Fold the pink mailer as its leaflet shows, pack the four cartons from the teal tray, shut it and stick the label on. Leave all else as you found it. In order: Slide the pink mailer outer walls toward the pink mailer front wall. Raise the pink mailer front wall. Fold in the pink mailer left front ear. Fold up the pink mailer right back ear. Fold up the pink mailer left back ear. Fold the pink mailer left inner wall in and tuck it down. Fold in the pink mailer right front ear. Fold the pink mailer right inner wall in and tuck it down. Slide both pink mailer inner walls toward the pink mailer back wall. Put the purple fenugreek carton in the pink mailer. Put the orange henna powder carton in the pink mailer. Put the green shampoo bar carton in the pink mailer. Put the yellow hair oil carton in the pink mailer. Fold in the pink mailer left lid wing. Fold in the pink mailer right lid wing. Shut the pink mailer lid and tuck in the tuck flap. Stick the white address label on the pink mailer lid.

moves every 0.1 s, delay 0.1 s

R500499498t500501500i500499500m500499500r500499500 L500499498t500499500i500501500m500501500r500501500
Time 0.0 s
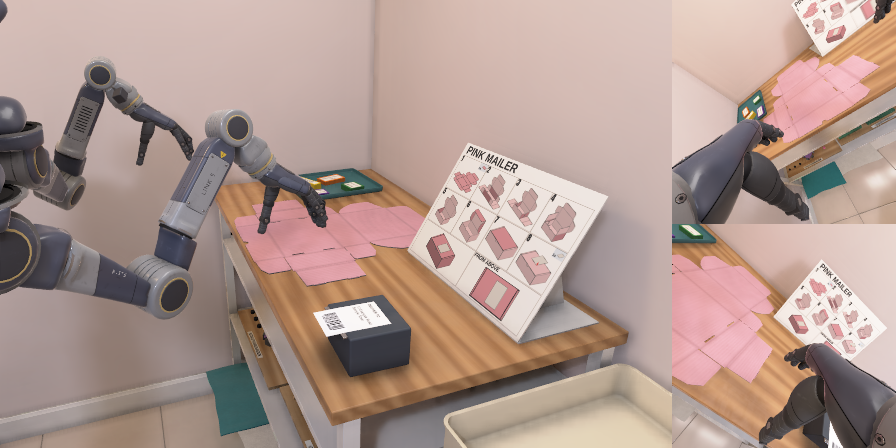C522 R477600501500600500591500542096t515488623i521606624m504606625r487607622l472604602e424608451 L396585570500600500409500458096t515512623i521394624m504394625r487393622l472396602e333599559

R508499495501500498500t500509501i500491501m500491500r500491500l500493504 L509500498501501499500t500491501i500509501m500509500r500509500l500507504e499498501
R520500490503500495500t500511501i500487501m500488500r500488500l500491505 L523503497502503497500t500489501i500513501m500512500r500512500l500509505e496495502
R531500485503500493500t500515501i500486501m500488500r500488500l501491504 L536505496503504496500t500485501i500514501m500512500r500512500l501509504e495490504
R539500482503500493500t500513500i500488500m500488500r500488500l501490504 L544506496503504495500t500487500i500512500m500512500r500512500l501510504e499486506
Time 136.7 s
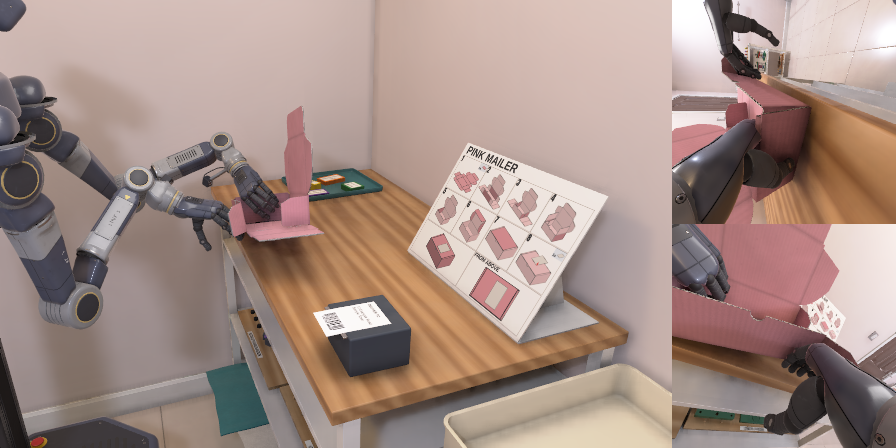C522 R432630549538593502593462504073t515503624i521591626m504591625r487591622l473593608e365638487 L452633605567574504491503600002t520454622i522434626m500441622r481438621l471438609e353621607

R492507498 L499502495500496500500
R492507497m500499500 L499502494500495500500
R492507497 L499502493500495500500
R491507497 L499501493501496500500m500502499e494504498
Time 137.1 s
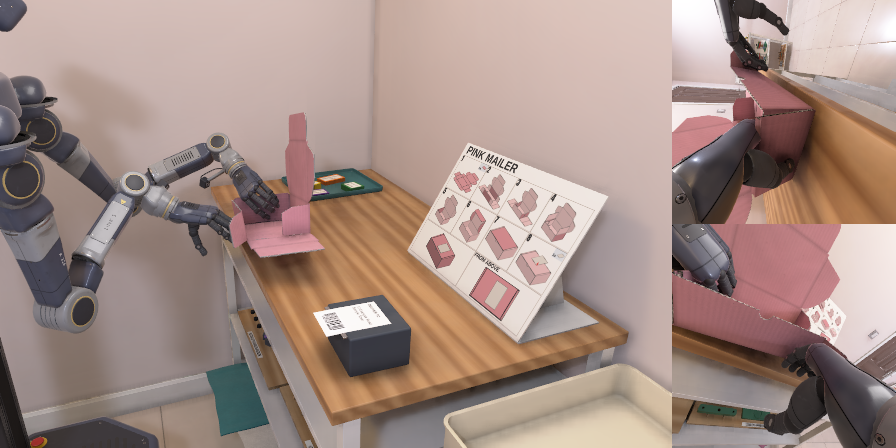C522 R428634549538593502593462504073t515503624i521591626m504591625r487591622l473593608e363639484 L452633604566575509484503599002t519455622i523435626m500439623r481439621l471438609e351623605

R490507497 L499501493501496500500m500504498
R489507497 L499500495500495499500m501506496
R489507497 L499500494500496499500m503510495
R489507497 L499500494500496499500t503474485m504514493r501504499
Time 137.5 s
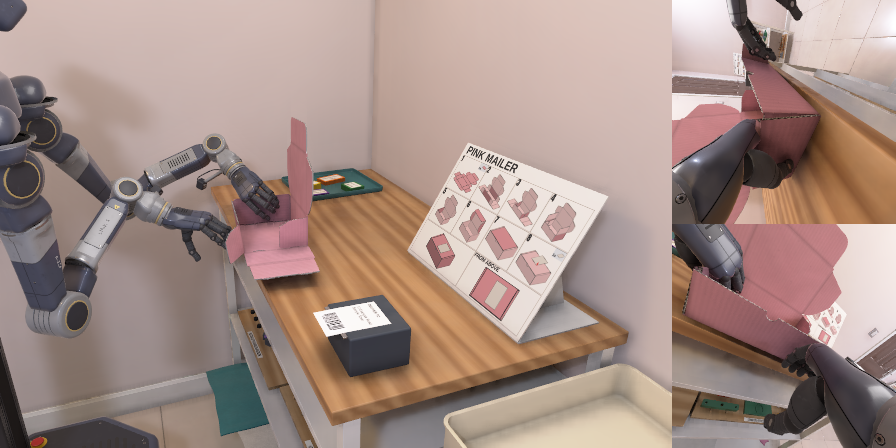C522 R425637548538593502593462504073t515503624i521591626m504591625r487591622l473593608e362640481 L452633603565575513478502597003t518455622i523436626m499437622r481438621l471438609e350624605

R489507497 Lr502507498
R488507496
R485504495
R482501495
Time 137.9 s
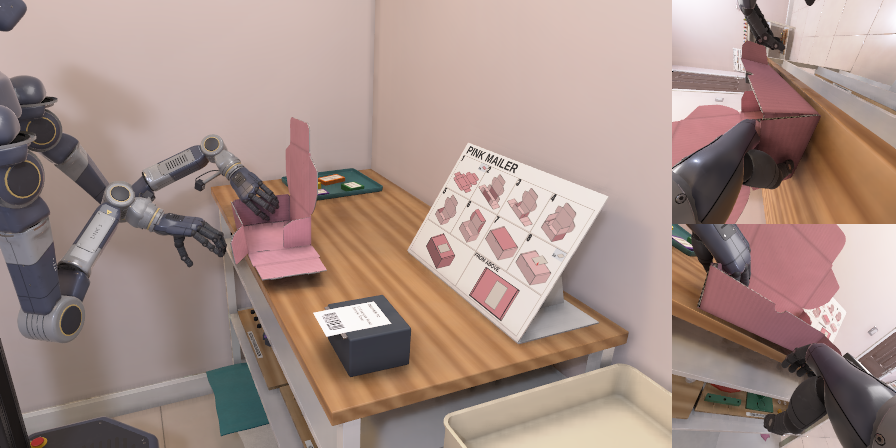C522 R419640546538593502593462504073t515503624i521591626m504591625r487591622l473593608e360640476 L452633602564575515475502597003t518455622i523437626m499439622r481440621l471438609e349625604

R480500495
R481500495
R488500497
hold
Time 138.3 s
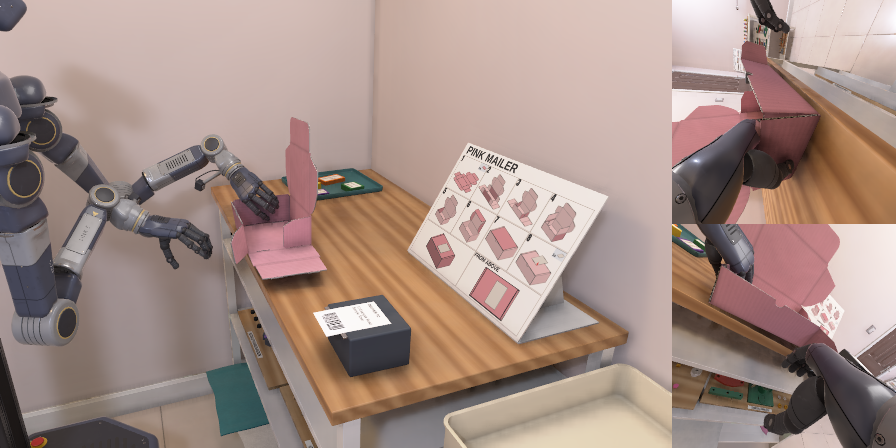C522 R411640545538593502593462504073t515503624i521591626m504591625r487591622l473593608e359640474 L452633601564575515475502597003t518455622i523437626m499439622r481440621l471438609e349625604

R500499499 L500500499500499499500
hold
hold
R501494512500496498500 L500499498503500499500
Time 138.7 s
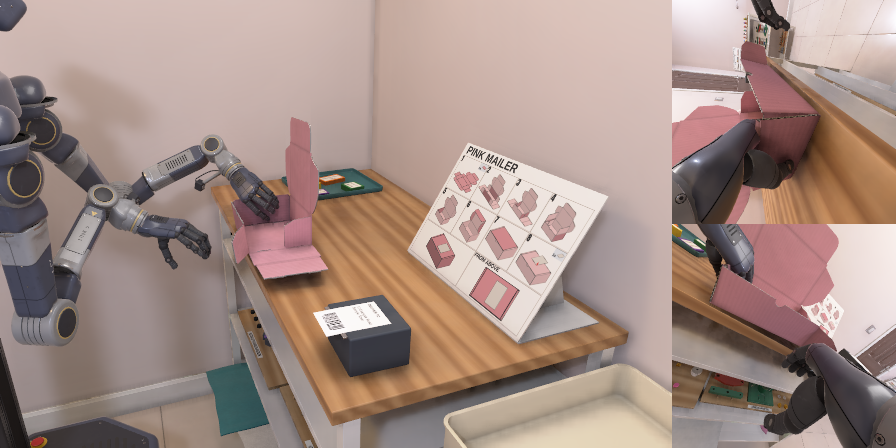C522 R411640545538593502593462504073t515503624i521591626m504591625r487591622l473593608e359640474 L452633601564575515475502597003t519455622i523437626m499439622r481440621l471438609e349625604

R503487525501493496500 L500500497505500500500
R507483535501492496500 L501500496506499501500
R510483539501491496500 L500501497505499501500
R513485537501491495500 L500503498503500500500
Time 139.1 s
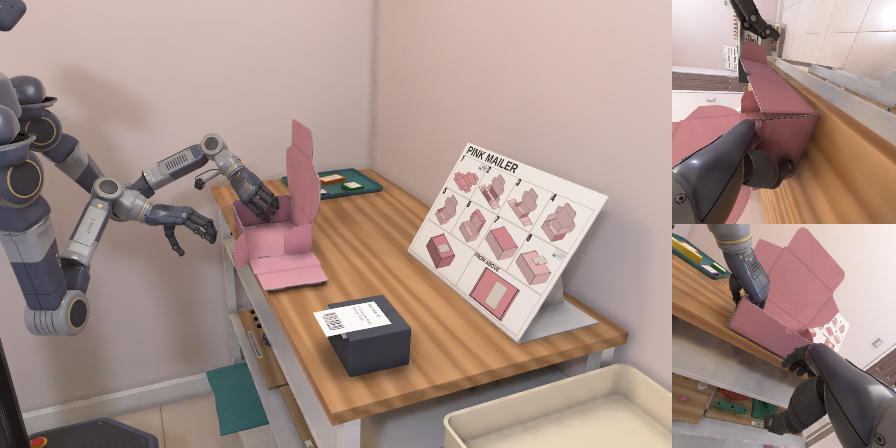C522 R414634557542591507590458513073t515503624i521591626m504591625r487591622l473593608e361640481 L452633601563575521475494597003t518456622i523437626m499439622r481440621l471438609e350624604

R514489532501491495500 L500506498
R513493524501492496500 L499509499
R511497515502493496500 L499512499
R508499507502495497500 L500514499
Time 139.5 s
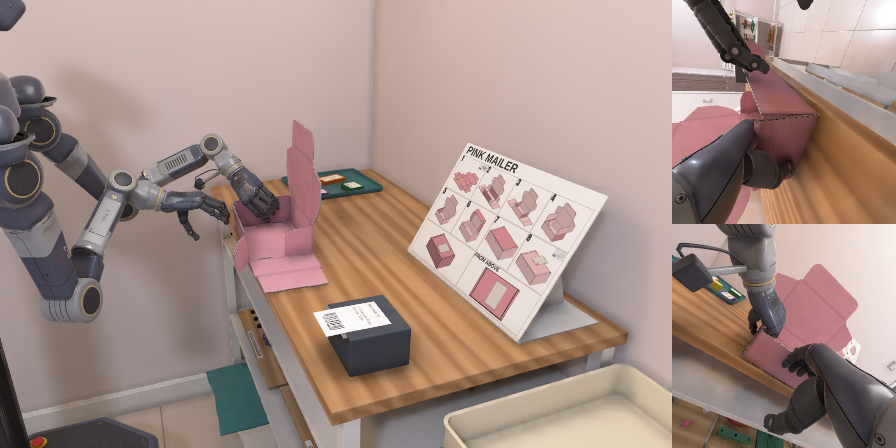C522 R421629571547587514584451524073t515503624i521591626m504591625r487591622l473593608e365638489 L452633601563575522475493596003t518456622i523437626m499439622r481440620l471438609e350624604

R504501503500497499500 L500515499
L500515499
hold
hold
hold
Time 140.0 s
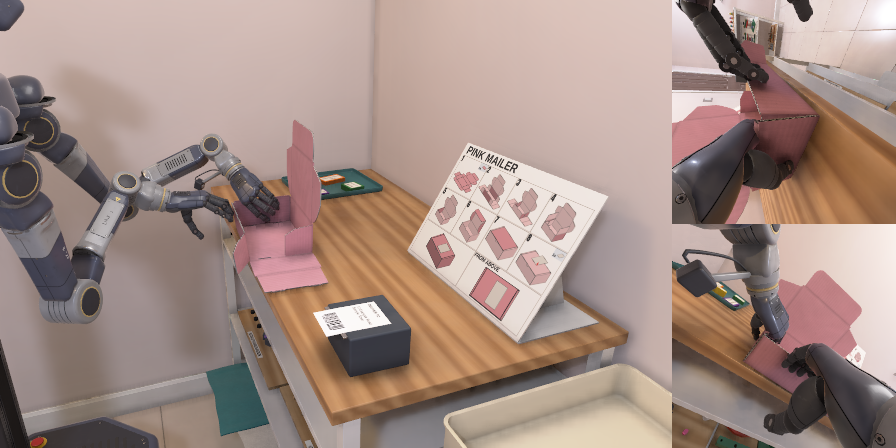C522 R422630572548587515582450527073t515503624i521591626m504591625r487591622l473593608e365638489 L452633601562575522474493596003t517456623i523437626m499439622r481440620l471438609e350624604

R501500500
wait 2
R505501502
R508500503
R507500502
R505500501
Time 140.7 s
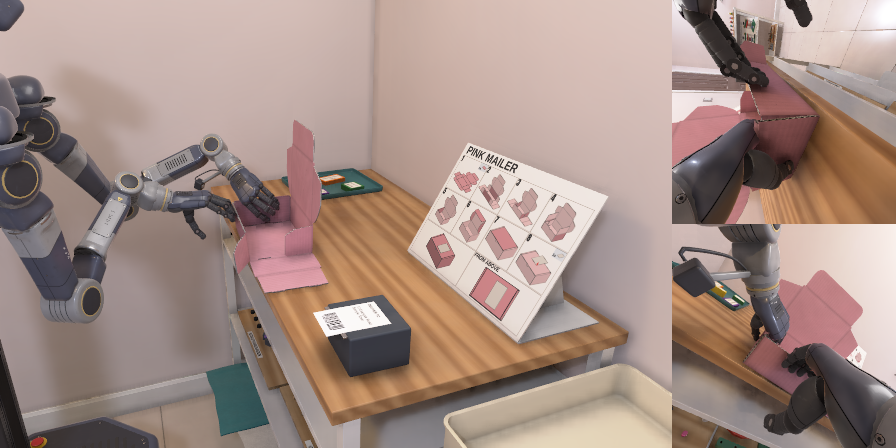C522 R423630573548587515582450527072t515503624i521591626m504589625r487591622l473593608e366637490 L452633601562575522474493596003t517456623i523437626m499439622r481440620l471438609e350624604

R504500500
R503500500m500503501
hold
hold
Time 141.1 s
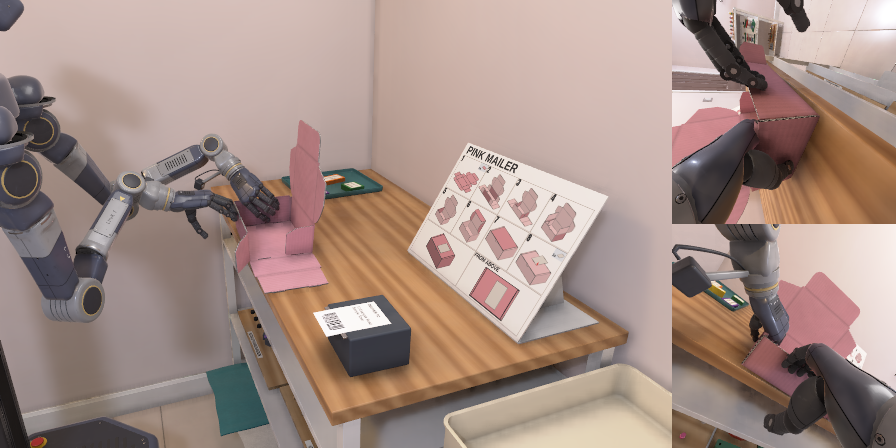C522 R424630573548587515582450527072t515503624i521591626m504589625r487591622l473593608e366637490 L452633601562575522474493596003t517456623i523437626m499439622r481440620l471438609e350624604

Rm499503500 L499515499502501496500
Rm499504500 L499516499503501492500
L499516499504501490500
L499516498504501490500m501502500r500499500
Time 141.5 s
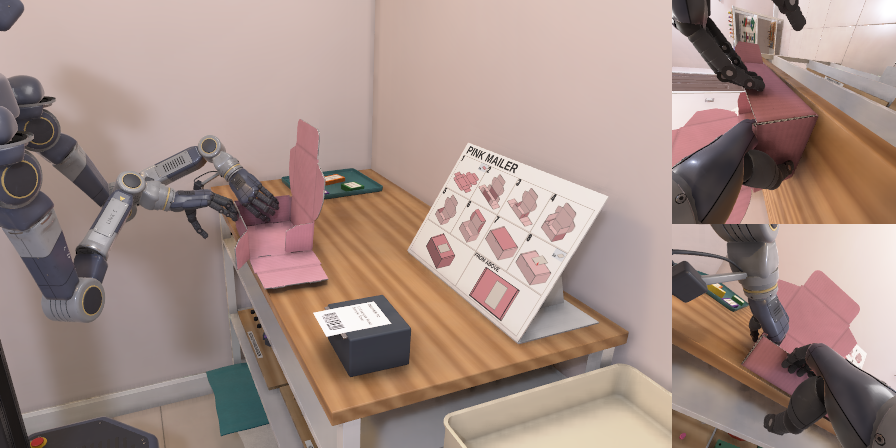C522 R424629573548586515582450527073t515503624i521591626m504590626r487591622l473593608e366637490 L452633601566572523474493596003t518457623i523438626m500440622r482441620l471438609e348626603

Rm499503499 L500516498m501502500r500499500
L500516497501502495500
Lm502503499
hold
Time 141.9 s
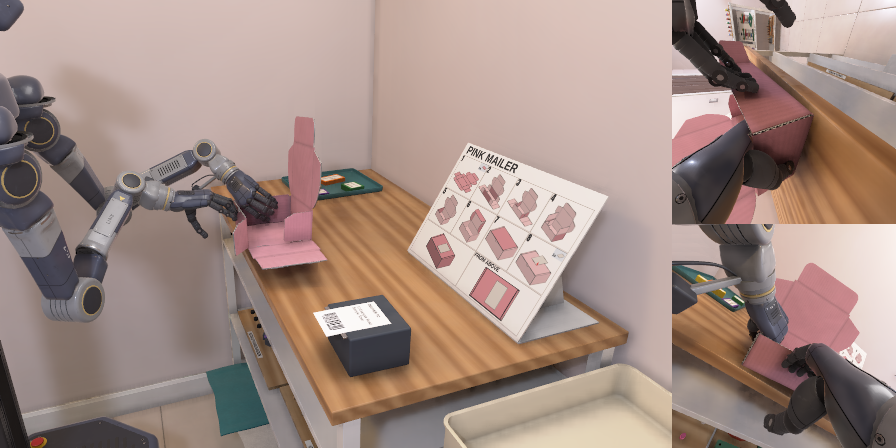C522 R424629573548586515582450527073t515503624i521591626m504591625r487591622l473593608e366637490 L452633601570567526472493596003t518457623i523437626m500440622r482440620l471437609e346628601

Lm502504498
hold
Rm500502500 L501515497501502497500t502478489i499511496m499501499
L501512497501502499500t501492497i500504499m499500500l501500500
Rm500501500 L501509498500502501500t500501500i500499500m500499500r500499500l500499500
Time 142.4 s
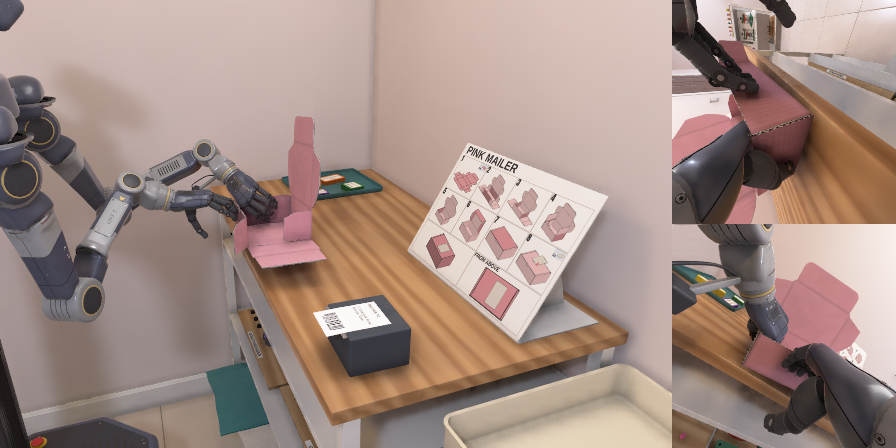C522 R424630573548586515582450527073t515503624i521591626m504591625r487591622l473593608e366637490 L452633601569568525472492596004t518457623i523437625m501440622r482440620l471437609e346628601

R501500499 L501506498499502502500t500502500i500498500m500498500r500498500l500497500
L501501499499501502500t501502499i500496500m500496500r499496500l499496500
R500500500m500502501 L502498499496499500500t501502500i500495500m500495501r499495500l499496500
L502496499494497499500t499511500i499495500m501494502r501495501l501495500
